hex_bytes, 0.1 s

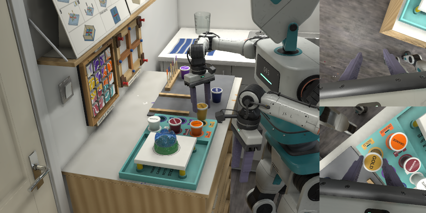R 139 849 1520, 5 100 -8, -88 1 -48, 56. L 207 776 971, -9 100 -2, -17 0 98, 64. Base. Camera 953, -3 48 88, 100 6 0

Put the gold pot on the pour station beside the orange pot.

8138248297FF80D80C9938008008008008008007F7800800800
